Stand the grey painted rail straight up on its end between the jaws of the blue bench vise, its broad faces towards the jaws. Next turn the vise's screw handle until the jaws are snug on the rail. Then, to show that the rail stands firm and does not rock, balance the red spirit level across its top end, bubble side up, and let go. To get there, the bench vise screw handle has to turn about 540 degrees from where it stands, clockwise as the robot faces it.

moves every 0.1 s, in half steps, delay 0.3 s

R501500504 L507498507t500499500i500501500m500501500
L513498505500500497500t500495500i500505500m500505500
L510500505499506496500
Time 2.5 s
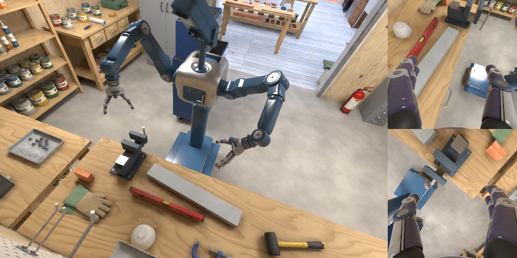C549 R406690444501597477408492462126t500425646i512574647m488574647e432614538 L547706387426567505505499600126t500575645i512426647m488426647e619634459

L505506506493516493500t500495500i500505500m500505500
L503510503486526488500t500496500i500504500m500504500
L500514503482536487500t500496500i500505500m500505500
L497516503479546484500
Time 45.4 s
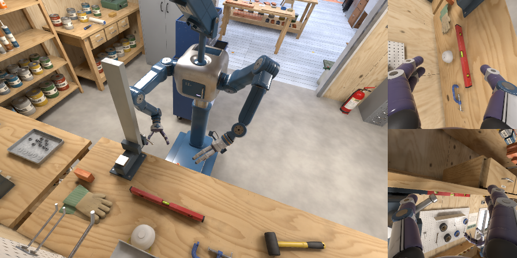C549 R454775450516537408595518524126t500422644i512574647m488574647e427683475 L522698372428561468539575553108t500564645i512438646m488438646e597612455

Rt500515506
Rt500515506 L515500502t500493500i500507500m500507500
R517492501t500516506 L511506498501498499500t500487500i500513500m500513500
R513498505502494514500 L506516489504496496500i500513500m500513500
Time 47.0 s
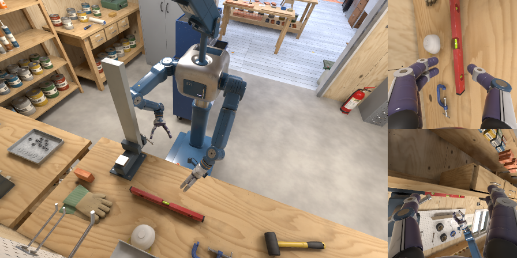C549 R458777467517540410594521527126t500426646i512574647m488574647e419692483 L506730350447578466538558572053t500537645i512466646m488466646e558634435

L471550486496486501500m500495501
L485534495494490503500
L496514504
hold
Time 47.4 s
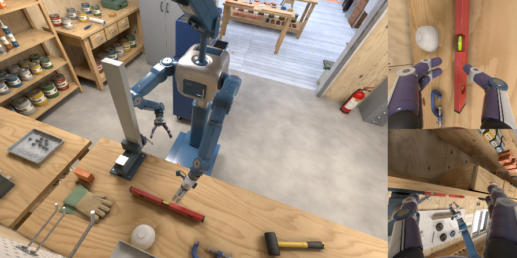C549 R458777468517540410594521527126t500425646i512574647m488574647e419693483 L495747341453579460531557576039t500529644i512472646m488472646e548652431

hold
hold
L502500509t500498500i500501500m500502500
L500508506t500494499i500504499m500505499
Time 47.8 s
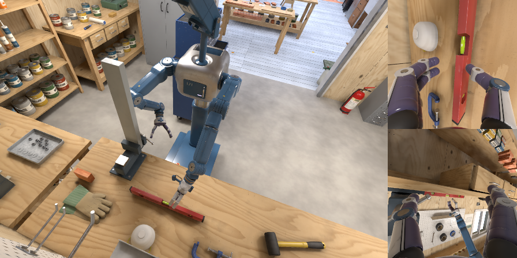C549 R458777468517540410594521527126t500425646i512574647m488574647e419693483 L492752338455578456527559576050t500534645i512467646m488467647e545659430

L501524507t500498500i500502500m500502500
L502534511t500501500i500500501m500499500
L504544516t500502501i500499501m500498501
L506542519m500499500
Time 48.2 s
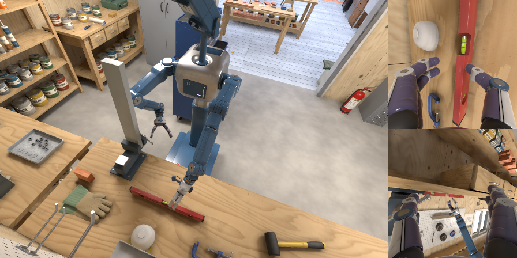C549 R458777468517540410594521527126t500425646i512574647m488574647e419693483 L492753337455578456527559576047t500532645i512468646m488468647e545661430

L506534521
L506522521t500494500i500506500m500506500
L506510521t500487500i500512500m500512500
L508500523t500487500i500512500m500512500
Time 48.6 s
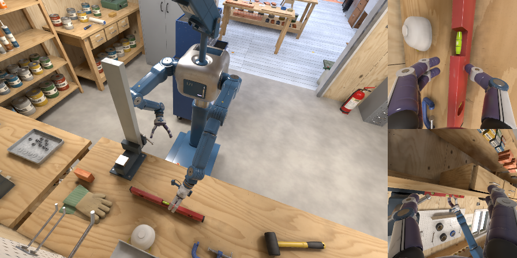C549 R458777468517540410594521527126t500425646i512574647m488574647e419693483 L491763336455578456527559576047t500533646i512469647m488468647e545671429

R501500504 L508496523t500501500i500512500m500512500
Lt500496498i500502499m500501499
L509496524t500496497i500503497
L509496524t500488497i500507497m500504498
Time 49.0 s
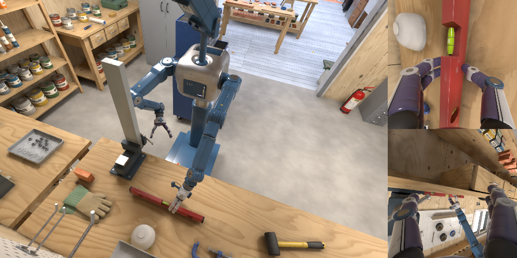C549 R458777468517540410594521527126t500425646i512574647m488574647e419693483 L491767336455578456527559576029t500524646i512477647m488477647e545676429

Li500510498m500506499
Lt500491498i500512497m500507498
Lt500491498i500512497m500507498
Lt500490497m500507498
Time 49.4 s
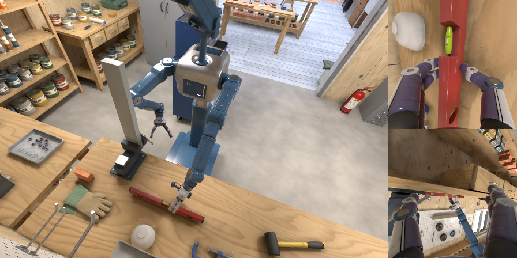C549 R458777468517540410594521527126t500425646i512574647m488574647e419693483 L491768336455578456527559576026t500522644i512477646m488480646e545677429

Lt500489497
Lt500488496i500511497m500507498
hold
Lt500487495i500513496m500509497
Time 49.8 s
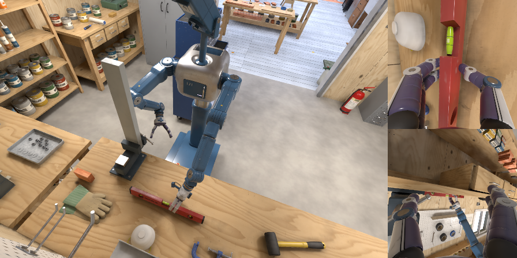C549 R458777468517540410594521527126t500425646i512574647m488574647e419693483 L491768336455578456527559576021t500520645i512481646m488483645e545677429

Lt500486495m500510497
L507492526t500485494i500514496
L506492527
Lt500483493i500514495m500511496
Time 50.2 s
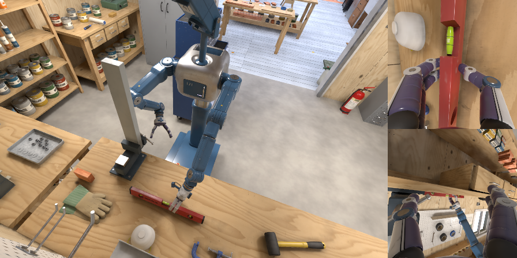C549 R458777468517540410594521527126t500425646i512574647m488574647e419693483 L491768336455578456527559576020t500519645i512481646m488483645e545677429

hold
L508492523t500481493i500516495m500513496
hold
L508488523t500480491i500517494m500514495
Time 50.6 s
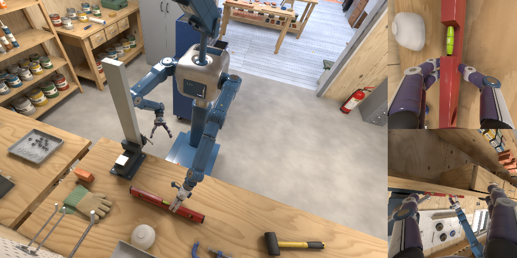C549 R458777468517540410594521527126t500425646i512574647m488574647e419693483 L491768336455578456527559576019t500519645i512481646m488483645e545676429

L508484523
L510476523t500479490i500518493m500515494
L513466523501504501500t500477489i500519493m500516494
L523466533506506500500
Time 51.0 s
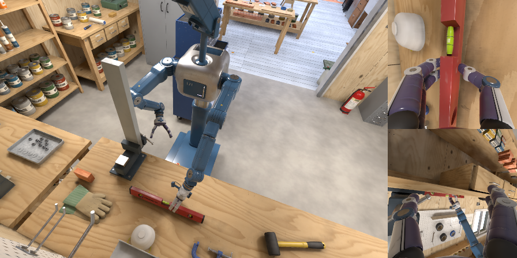C549 R458777468517540410594521527126t500425646i512574647m488574647e419693483 L491768336455578456527559576019t500519645i512482646m488484645e545676429

L534470542509508498500t500475488i500519493m500516494
L547484554514510495500
L559494560521514494500t500473487i500520492m500517493
L564504566524516491500
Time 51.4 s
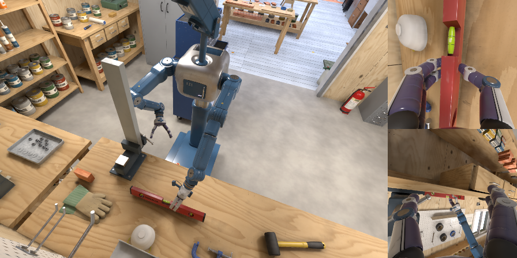C549 R458777468517540410594521527126t500425646i512574647m488574647e419693483 L493764337455579458529558576018t500519645i512483646m488485645e546671429

L567506569526516490500t500472486i500521492m500518493
L565508570527516488500
L564506566526516487500t500470484i500522491m500518492
L560508565525514488500
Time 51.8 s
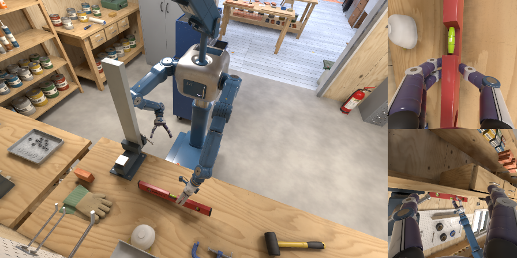C549 R458777468517540410594521527126t500425646i512574647m488574647e419693483 L502762345456585470538548579017t500519645i512483646m488485645e551661428

L552506556520512489500
L539506548516508491500
L525504536512506495500
L515504527
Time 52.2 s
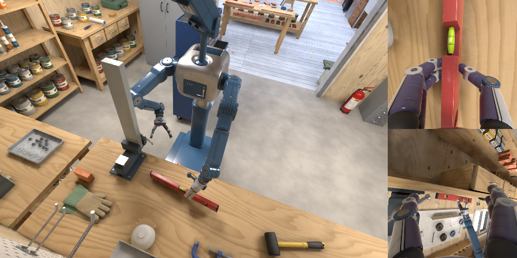C549 R458777468517540410594521527126t500425646i512574647m488574647e419693483 L514762354461591488549532581017t500519645i512483646m488486645e556657427

L506502519504502499500
hold
hold
L504500516
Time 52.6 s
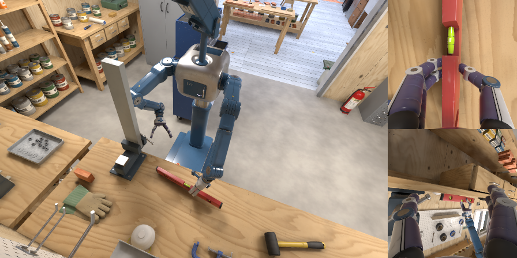C549 R458777468517540410594521527126t500425646i512574647m488574647e419693483 L519763359464593496554524581017t500519645i512483646m488486645e558655427

hold
R506498503499498501500t500512500i500488500m500488500 L504500513
R513496502496492504500 L504500510498500504500
R524494497490484510500t500510499i500490499m500490499 L504506510498500507500
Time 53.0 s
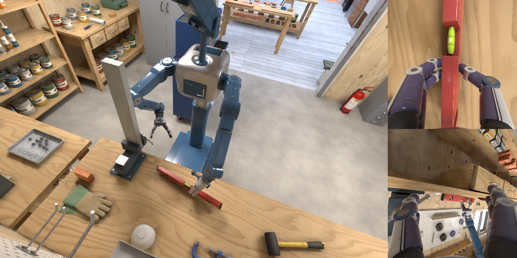C549 R458777468517540410594521527126t500425646i512574647m488574647e419693483 L519764360465593497554523581017t500519645i512483646m488486645e558656427

R537490493485476516500t500507499i500491499m500491499 L505508509497500511500
R550488489478470520500t500506500i500490500m500489500 L504510507497500511500
R559488484475466523500t500506500i500489500m500488500 L505510506497500511500
R564490481469464526500t500507500i500488500m500488500 L505508506
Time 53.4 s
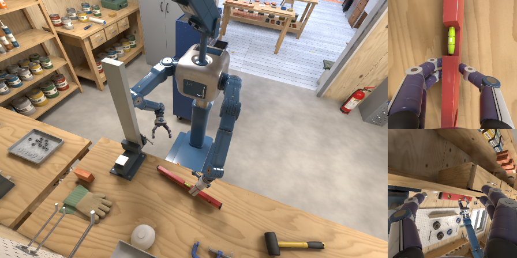C549 R460777467520537410592525531109t500436646i512562647m488562647e421693482 L519764360462593496554525581017t500519645i512483646m488486645e559656427

R567492476465462527500t500507500i500489500m500489500 L503504506498500504500
R566496471464466525500t500507500i500489500m500488500 L501500507t500484493i500511496m500510496
R568498467461468525500t500508500i500488500m500488500 Lt500499500i500501500m500501500
R569496463457472524500t500509500i500495500m500495500 Lt500502500i500498500m500498500
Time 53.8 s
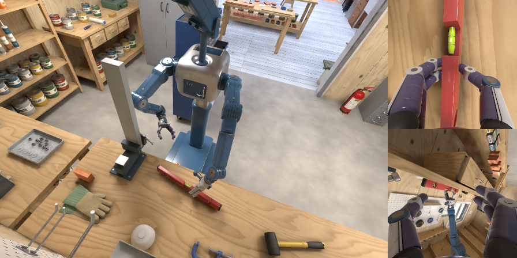C549 R472774463536526410577545544089t500444646i512550647m488549647e429695477 L520767360456590495552530580017t500519645i512483646m488486645e561658426

R571494456455474522500t500509500i500495500m500495500 L502494509t500504500i500496500m500496500
R576490449453476519500t500509500i500496500 L502494509t500510499i500489499m500489500
R577484442450478519500t500509500 Lt500515500i500483500m500482501
R577478439448482518500t500507499i500493499m500493499 L502494509t500511500i500487500m500485501
